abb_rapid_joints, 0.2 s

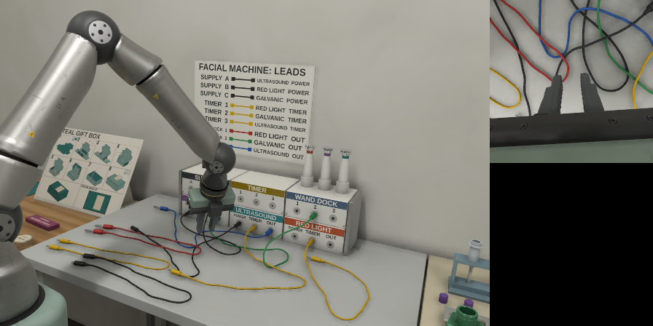R joints 2 31 -25 113 51 47 -118, 522 -103 80, 22 32 -92, 83 -56 0, 23. Torso joints 526. Base. Camera -272 -705 509, 82 51 -25, 53 -84 4
MoveAbsJ [1.7,30.5,-24.9,113.2,51.5,46.8,-117.7], vmax, fine, tool0;
g_MoveTo 23.2;
Set_torso [526.3];
Set_base [0.0,0.0,0.0];

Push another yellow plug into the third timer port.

MoveAbsJ [3.9,28.9,-24.1,115.6,47.2,48.9,-125.8], vmax, fine, tool0;
Set_base [0.1,-0.1,0.0];
